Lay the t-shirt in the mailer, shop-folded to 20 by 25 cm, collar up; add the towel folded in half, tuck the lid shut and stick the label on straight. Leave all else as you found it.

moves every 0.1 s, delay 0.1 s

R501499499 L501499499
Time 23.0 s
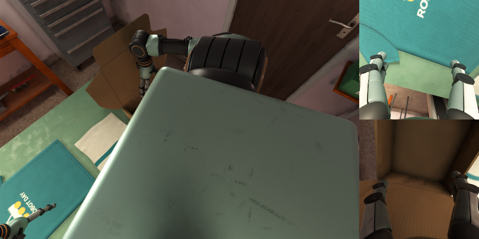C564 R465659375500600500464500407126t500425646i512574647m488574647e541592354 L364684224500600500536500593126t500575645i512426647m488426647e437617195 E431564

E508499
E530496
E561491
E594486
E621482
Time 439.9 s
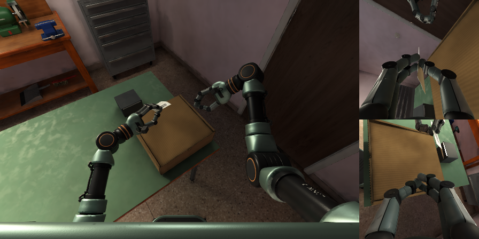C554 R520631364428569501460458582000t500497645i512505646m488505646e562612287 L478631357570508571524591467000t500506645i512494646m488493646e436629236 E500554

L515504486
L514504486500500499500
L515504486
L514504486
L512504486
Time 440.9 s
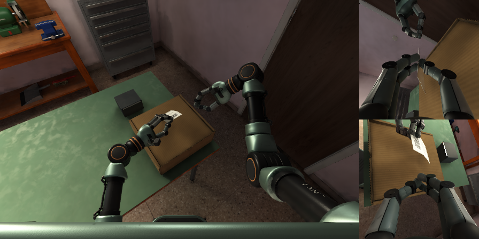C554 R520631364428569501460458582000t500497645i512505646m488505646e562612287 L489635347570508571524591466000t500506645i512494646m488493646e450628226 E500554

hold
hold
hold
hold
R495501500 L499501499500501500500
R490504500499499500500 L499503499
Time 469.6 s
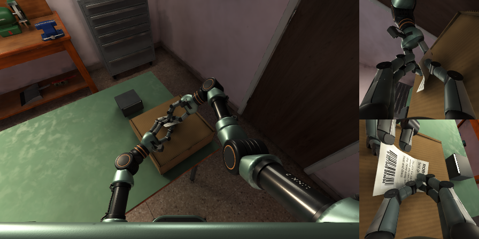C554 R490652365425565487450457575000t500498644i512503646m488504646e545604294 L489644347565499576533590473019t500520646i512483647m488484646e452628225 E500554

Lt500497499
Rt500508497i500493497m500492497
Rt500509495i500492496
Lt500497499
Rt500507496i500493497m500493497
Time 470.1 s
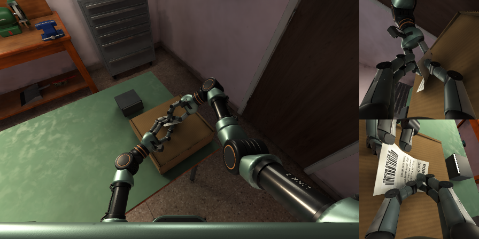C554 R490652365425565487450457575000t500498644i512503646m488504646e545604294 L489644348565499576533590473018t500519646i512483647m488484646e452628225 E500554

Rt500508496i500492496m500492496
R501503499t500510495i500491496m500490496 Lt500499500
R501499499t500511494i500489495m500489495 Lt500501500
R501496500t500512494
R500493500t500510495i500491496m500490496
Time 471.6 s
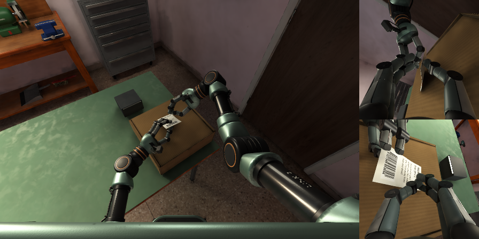C554 R491645366425565487450458576000t500498644i512502646m488503646e545602295 L488643346563497577538588472017t500518645i512483647m488484646e452628223 E500554

Rt500498500i500501500m500501500 L500500499494500495500
L500501499493500494500
L500502499492500493500
L500502499491500493500
L500501499491499493500
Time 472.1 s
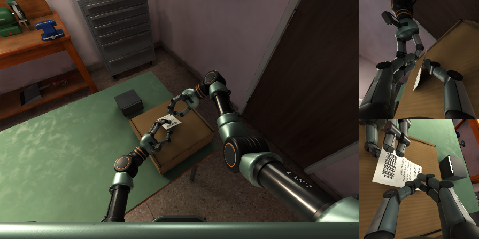C554 R491645366425565487450458576000t500496644i512504646m488504646e545602295 L488644346563500578547579461017t500518645i512483647m488484646e452628223 E500554

L500501499492499494500
L500502499493500494500
Rm500499500 L500502499493500494500
L500502499493500495500
L500501500494500496500
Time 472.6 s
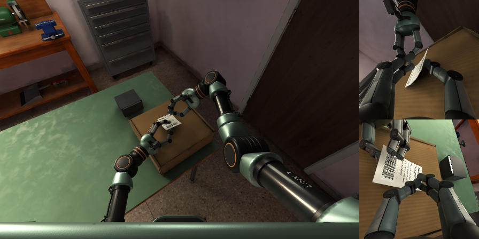C554 R491645366425565487450458576000t500496644i512504646m488504646e545602295 L488646346563505578556567451017t500518645i512483647m488484646e452627222 E500554

L500501500494500496500
L500502499494500495500
L500502499494500495500
L500502499494500496500
L499502499494500496500
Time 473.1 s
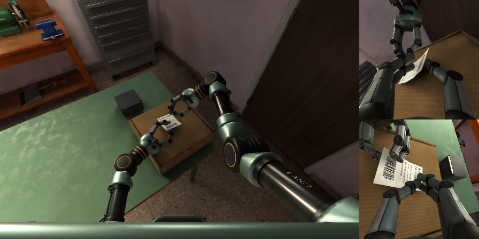C554 R491645366425565487450458576000t500496644i512504646m488504646e545602295 L488647346563508577561555444017t500518645i512483647m488484646e452628223 E500554

L500502499495500496500
L500501500497500498500
hold
L500499499
hold
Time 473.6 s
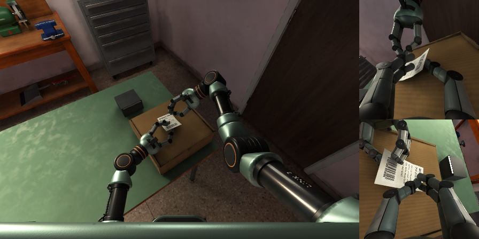C554 R491645366425565487450458576000t500496644i512504646m488504646e545602295 L488648346564511576563549440017t500518645i512483647m488484646e451628223 E500554

hold
L501499499
L502499499499500499500
L502500498498500499500
L502500498498500499500
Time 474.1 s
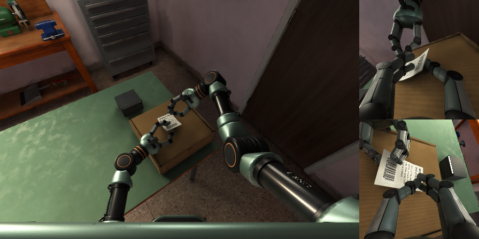C554 R491645366425565487450458576000t500496644i512504646m488504646e545602295 L488648346564511576564548440017t500518645i512483647m488484646e452628223 E500554

L502500499
L502499499499500499500
L503499499499500498500
L503500498498500498500
hold
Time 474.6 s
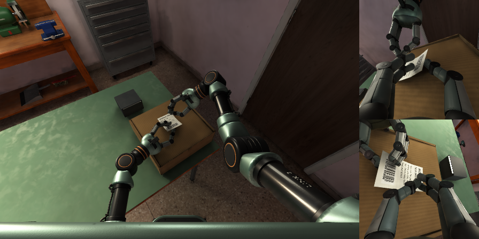C554 R491645366425565487450458576000t500496644i512504646m488504646e545602295 L490649346564511576565545438017t500518645i512483647m488484646e453627223 E500554

L502500499499500499500
hold
L500499499
hold
hold
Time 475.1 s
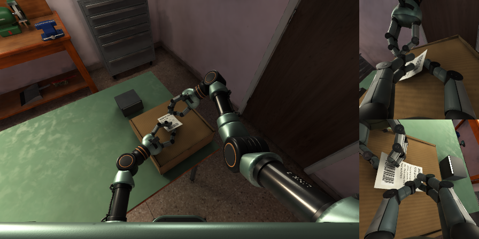C554 R491645366425565487450458576000t500496644i512504646m488504646e545602295 L490649346564512576565543438017t500518645i512483647m488484646e453627223 E500554

R499501498 L501499499
R498502497 L501500499499501500500
R498503497 L501500498499501499500
R498503497 L501499498
R498503496 L502500499499500499500
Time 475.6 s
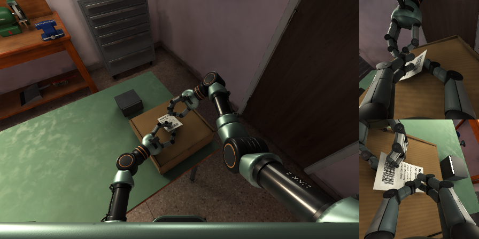C554 R490647366425565487450458576000t500496644i512504646m488504646e545603295 L490649346565512575565542437017t500518645i512483647m488484646e453627223 E500554

R498503496 L502500499499500499500
R498503497 L501499499500500499500
R498502497 L501499499500500499500
hold
hold
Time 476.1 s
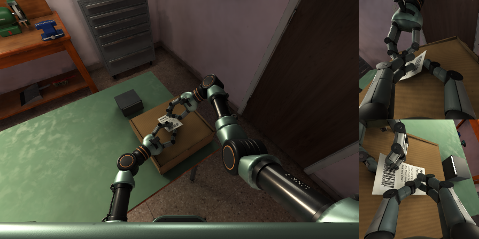C554 R489649365425565487450458576000t500496644i512504646m488504646e544604294 L491650346565512575566540436017t500518645i512483647m488484646e454627223 E500554

R500499499
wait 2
R500500500 L501499499500500499500
R500501500 L501500499
R500501499 L501500500500501499500
R500502499 L501499500500501498500
R499502499 L501500500
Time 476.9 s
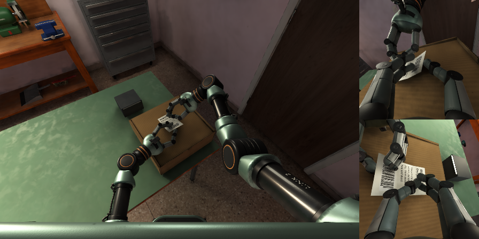C554 R489650365425565487450458576000t500496644i512504646m488504646e544603294 L491650346566511574566539436017t500518645i512483647m488484646e454627224 E500554

R500501499 L502500500500500499500
R500500499
Ri500501500
hold
hold
R500501499
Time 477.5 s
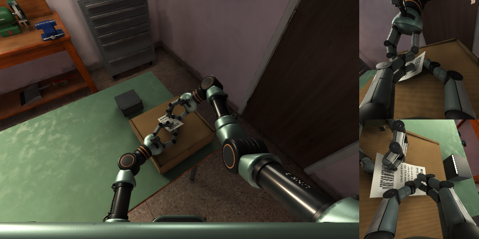C554 R489650365425565487450458575000t500496644i512504646m488504646e544603294 L492650346566510574567538436017t500518645i512483647m488484646e454627225 E500554

R500504499
R500504499
R500503499
R500503499
R501504498
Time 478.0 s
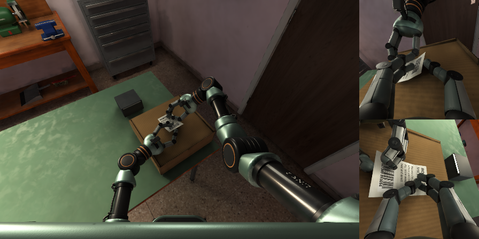C554 R489652365425565487450457575000t500496644i512504646m488504646e544602295 L492650346566510574567538436017t500518645i512483647m488484646e454628225 E500554

R501505498m500499500
hold
R500505499
hold
hold
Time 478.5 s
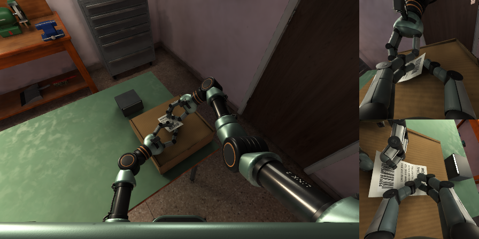C554 R489652366425565487450457575000t500496644i512504646m488504646e544602296 L492650346566510574567538436017t500518645i512483647m488484646e454628225 E500554

Ri500499500 L500500499500502500500
L501500497500503500500
L501499496499503501500
Rm500498500 L502499496499503501500
L502499496499503501500
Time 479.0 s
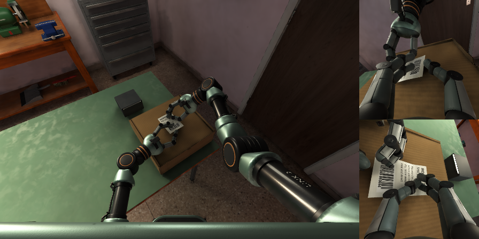C554 R489652366425565487450457575000t500496644i512504646m488504646e544602296 L492650345569511572564538433017t500518645i512483647m488484646e453628226 E500554

L501499496499503501500
L501499496499503500500
L501499496499503501500
L500498495499503501500
L500498494499502501500
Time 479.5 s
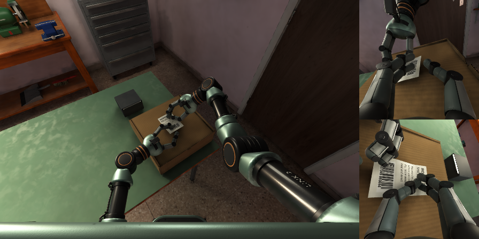C554 R489652366425565487450457575000t500496644i512504646m488504646e544602296 L493649343573513568559538429017t500518645i512483647m488484646e452628225 E500554

L500497494498502502500
L500495494498502503500
L499494494498502503500
L499494494498502502500
L498494495498502502500
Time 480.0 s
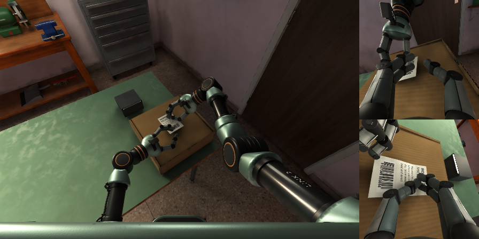C554 R489652366425565487450457575000t500496644i512504646m488504646e544602296 L493647339574519564555537425017t500518645i512483647m488484646e451628223 E500554

L497493496497502503500
Ri500501500 L497492496497502504500
L497491495497501504500
L497490495497500503500
L496491497497500503500
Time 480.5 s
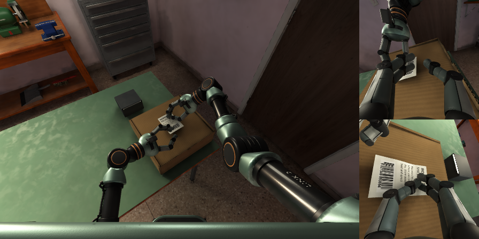C554 R489652366425565487450457575000t500496644i512504646m488504646e544602296 L492644337575527561551537422017t500518645i512483647m488484646e450627222 E500554

L497494498
Ri500499500
hold
hold
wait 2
L500500501
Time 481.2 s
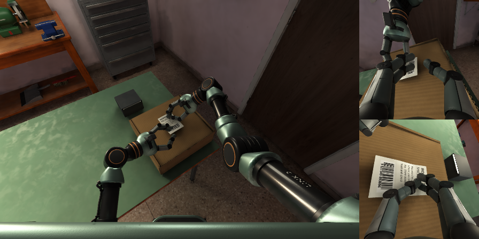C554 R489652366425565487450457575000t500496644i512504646m488504646e544602296 L491642336574530560550536421017t500518645i512483647m488484646e450627222 E500554

hold
hold
hold
L501500505496504500500t500496500i500506499m500504500
L503500509492508500500
L503500510491509500500i500506500
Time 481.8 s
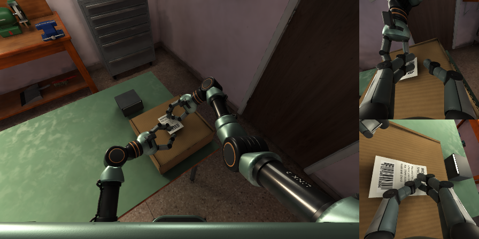C554 R489652366425565487450457575000t500496644i512504646m488504646e544602296 L491642336575530559549535420017t500518645i512483647m488484646e449628224 E500554

L502500509491508500500t500496500i500504500m500504500
L503500509492507500500t500496500i500504500m500504500
L503501508493507500500i500505500m500504500
L503502507495506500500t500496500i500505500m500505500
L504502507496505500500t500496500i500504500m500504500
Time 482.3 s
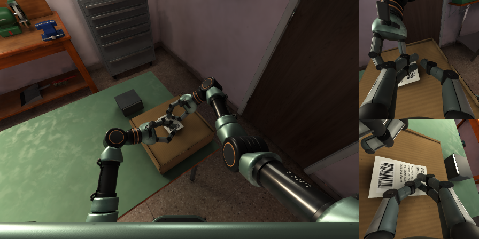C554 R489652366425565487450457575000t500496644i512504646m488504646e544602296 L493642341582538542536522409004t500511645i512491646m488489646e445629239 E500554

L504503506497503500500t500496500m500505500
L503503505498502500500t500500501i500501500m500501500
L503504505t500497499i500503499m500503499
L504506504t500493497i500507498m500505498
L504508504t500490495i500509496m500508497
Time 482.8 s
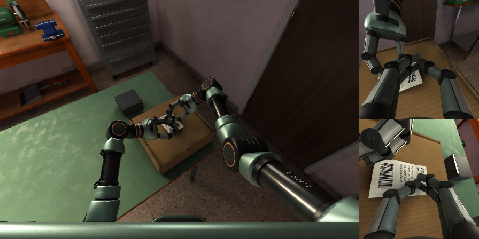C554 R489652366425565487450457575000t500496644i512504646m488504646e544602296 L494644344585540534530516406000t500507645i512495647m488494646e445629246 E500554

L503509504m500507497
L502509503t500497499i500502499m500502499
L501509502t500499500i500501500m500499500
L501508501
L500506500
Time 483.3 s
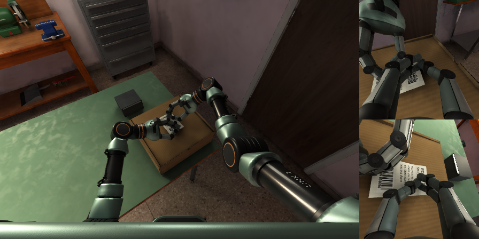C554 R489652366425565487450457575000t500496644i512504646m488504646e544602296 L496649346585540534530516406000t500505645i512497646m488496646e446629247 E500554

L500505500m500501500
L500505500
L500504500
hold
L499501500
